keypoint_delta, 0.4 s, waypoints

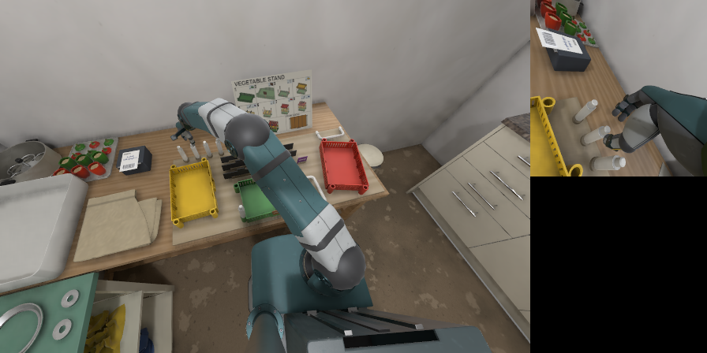R -348 624 593, 0 100 0, -68 0 73, 37, tips 15 21 124, 24 73 125, 6 73 125. Base. Head -4 58. Camera 766, 0 84 54, 100 0 0

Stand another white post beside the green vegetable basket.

R502531497494499507505499495t500504500i500498500m500498500 B500500500
